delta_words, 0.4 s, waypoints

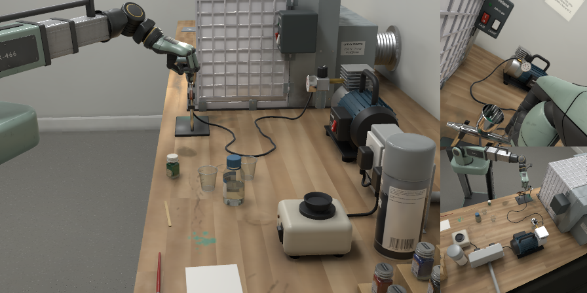R -89 411 1480, 26 96 -1, 94 -26 -22, 0, tips 21 44 80, 17 47 124, 6 43 75, -10 40 66. Camera 1442, 0 39 92, 100 1 0

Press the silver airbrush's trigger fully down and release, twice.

R down 10 tipaway 0t500500500i500500500m500500500r500500500
